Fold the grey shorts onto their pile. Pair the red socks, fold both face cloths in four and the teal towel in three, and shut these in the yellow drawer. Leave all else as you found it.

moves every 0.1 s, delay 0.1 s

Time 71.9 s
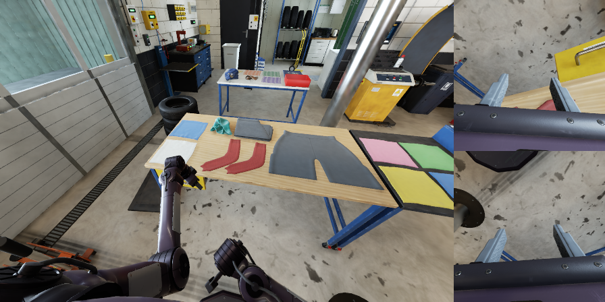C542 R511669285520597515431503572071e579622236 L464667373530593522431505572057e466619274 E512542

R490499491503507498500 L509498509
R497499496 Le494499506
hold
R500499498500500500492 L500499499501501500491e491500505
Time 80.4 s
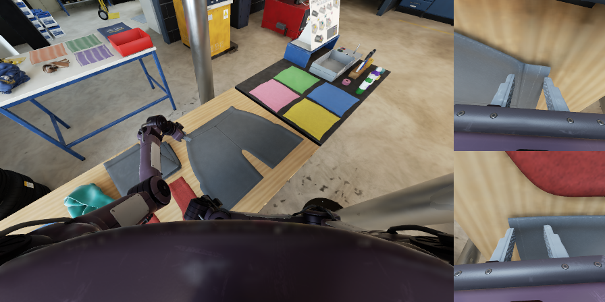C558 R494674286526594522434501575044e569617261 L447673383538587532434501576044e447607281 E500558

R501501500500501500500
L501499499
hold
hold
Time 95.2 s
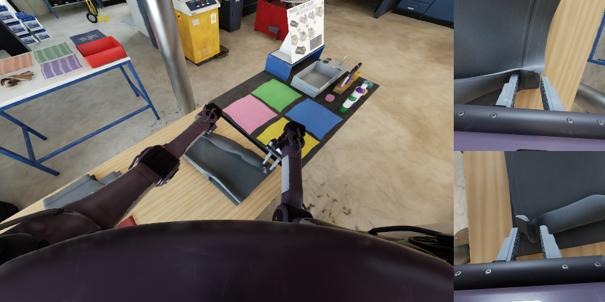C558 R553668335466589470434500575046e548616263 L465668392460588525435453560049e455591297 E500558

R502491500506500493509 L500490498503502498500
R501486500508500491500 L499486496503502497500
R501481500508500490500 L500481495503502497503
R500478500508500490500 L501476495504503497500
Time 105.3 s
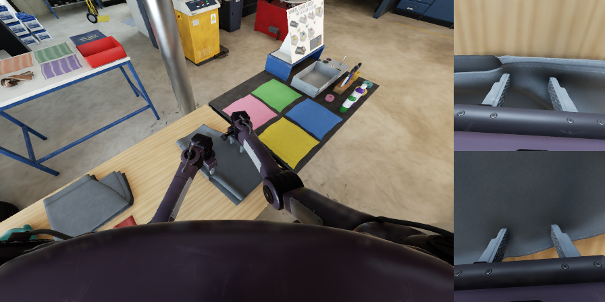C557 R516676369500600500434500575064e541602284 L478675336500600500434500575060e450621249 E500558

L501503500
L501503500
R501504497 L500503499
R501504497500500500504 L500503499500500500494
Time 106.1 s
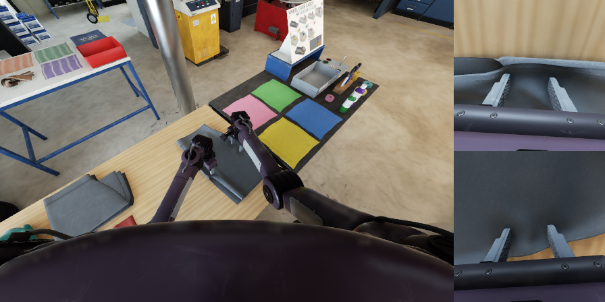C557 R516676370500600500434500575055e541603284 L478676336500600500434500575054e450621250 E500558

hold
L500503499
R501505497
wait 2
L500502499
hold
L500503499
R501504497
hold
L500502499
R501505498
hold
L500503499
R501504497
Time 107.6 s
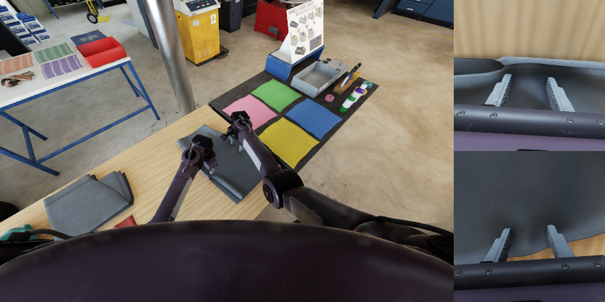C557 R516677370500600500434500575055e541602285 L478676336500600500434500575054e450621250 E500558

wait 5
R501505497
L500502499
hold
L500503499
hold
R501504497
hold
hold
R501505498
hold
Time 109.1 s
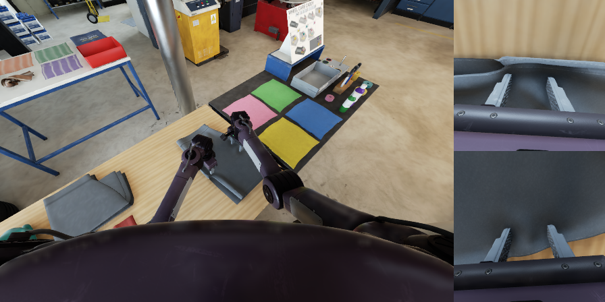C557 R516677370500600500434500575055e541602285 L478676336500600500434500575054e450621250 E500558

R501504497
hold
hold
hold
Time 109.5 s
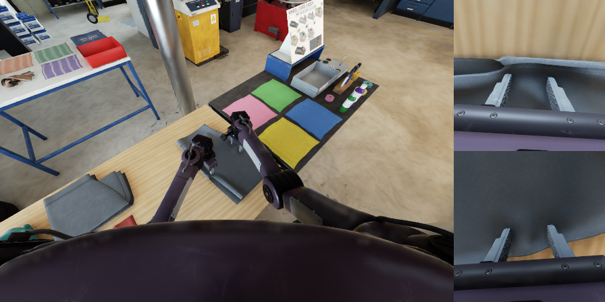C557 R516676370500600500434500575055e541603285 L478676336500600500434500575054e450621250 E500558

L500502499
hold
R501505497 L500503499
hold
hold
R501504498
hold
hold
R501505497
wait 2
R501504497499500500504 L500502499500500500494
L500503499
R501505498
hold
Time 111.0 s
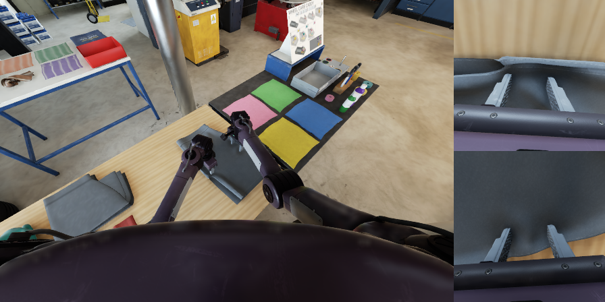C557 R516676370500600500434500575055e541602285 L478676336500600500434500575053e450621250 E500558

R501505497500500500506
hold
R502505497500500500504 L500502498500500500494
hold
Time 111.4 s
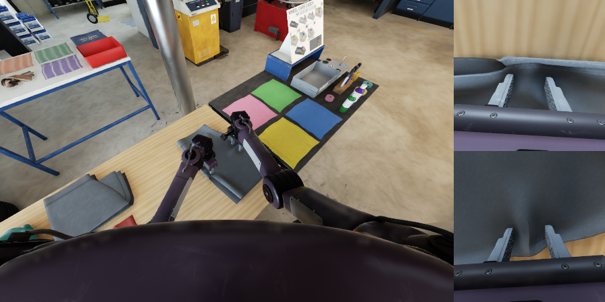C557 R516676370500600500434500575043e541603285 L478676336500600500434500575043e450621250 E500558

R501505497499501500490 L500503499500500500497
R501505497499501500490
R501505497500500500503 L500503499499500500496
hold
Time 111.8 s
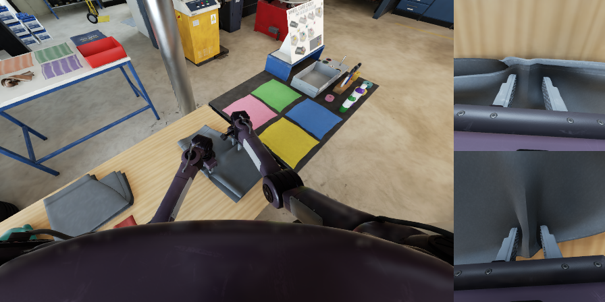C557 R516676370500600500434500575033e541602285 L478676336500600501434500575036e450621250 E500558

hold
hold
R501504497499500500494 L500503498500500501494
hold
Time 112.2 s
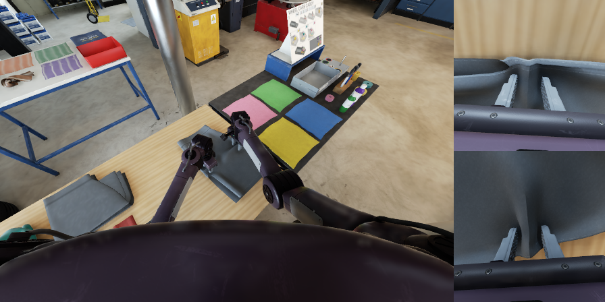C557 R516676370500600501434500575036e541602285 L478676336500600500434500575031e450621250 E500558

L500503498500500500497
hold
R501504497500500500493 L500503498499500500496
R501505497
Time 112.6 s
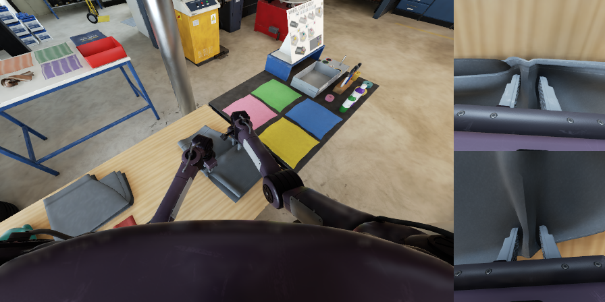C557 R516676370500600500434500575025e541603284 L478676336500600501434500575025e450621250 E500558

L500504498500500500497
hold
R501505497499500500494 L499504498499500500495
hold
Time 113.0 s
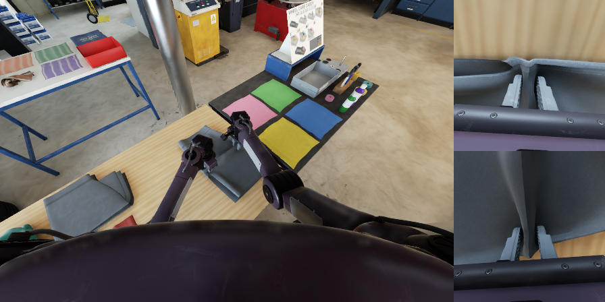C557 R516676370500600501434500575019e541602285 L478676336500600501434500575019e450621250 E500558

hold
L500503498500500500500
R501505497500500500493 L500504498500500500493
hold
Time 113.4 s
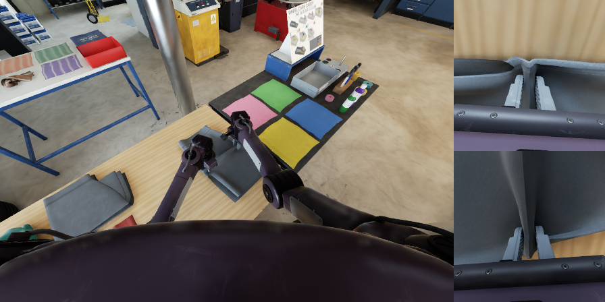C557 R516676370500600501434499575014e541603285 L478676336500600500434500575014e450621250 E500558

hold
L499503499
R501506497499500500494 L499503499499500500494
hold
R501505497499501500494 L500504499500500500494
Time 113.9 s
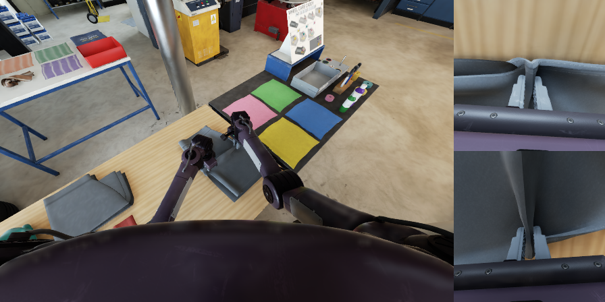C557 R516676370500600501434499575012e541602285 L478676336500600500434500575012e450620250 E500558

R501505497499501500494 L500504499500500500494
R501505497499500499495 L499504498500500500495
R501505497499500499495 L499503499500500500495
R501505497499500500495 L499503499500500501495
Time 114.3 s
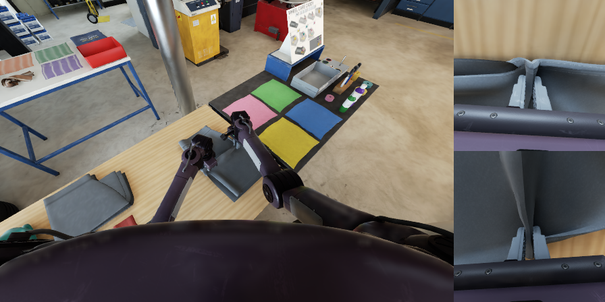C557 R516676370501600500434500575011e541602285 L478676336501600500434500575011e450621250 E500558

hold
L500504499
R501505497500500500500
hold
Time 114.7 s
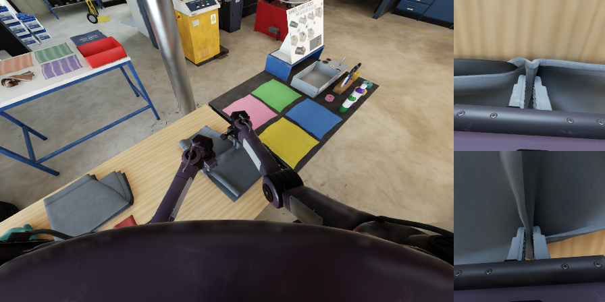C557 R516676370500600500434500575011e541602285 L478676336500600500434499575011e449621250 E500558

hold
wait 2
L499503499
R501500497e500493502 L499499499e501495500
R501493497e500486502 L500491499e501487501
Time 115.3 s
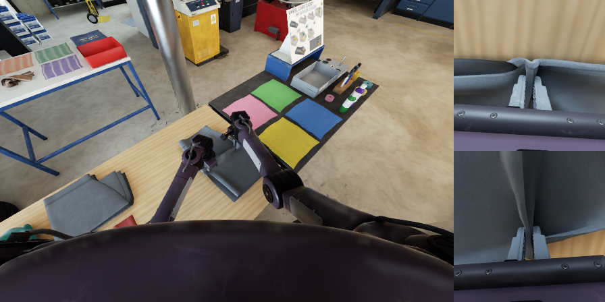C557 R516677369500600500434500575011e541603284 L478677336500600500434500575010e450621250 E500558

R501484497e499480502 L500483498e501481501
R501475497e500478501 L500475498e501479501
R500472497e500477502 L500473498e502478502
R501475498e499476503 L500475498e502478503
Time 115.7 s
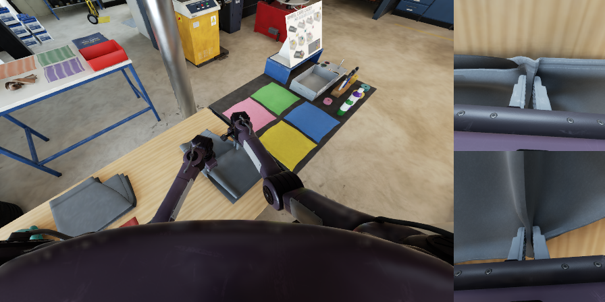C558 R516676368500600500434500575010e541603283 L478676335500600500434499575010e449621249 E500558

R501478499e499475504 L500479499e503479503
R500479500e499476504 L500480500e502479503
R500479499e499477504 L501480499e502480502
R501480498e499477504 L501480498e501480502
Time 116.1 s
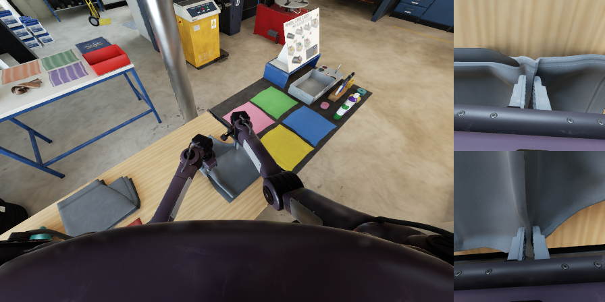C558 R516676368500600500434500575010e541604283 L478676335500600500434500575010e450622249 E500558

R501480498e500477504 L500480498e501479502
R500479498e500476504 L500479499e501479503
R501482499e499475505 L500483499e501479503
R501489499e498479506 L500490499e501483503
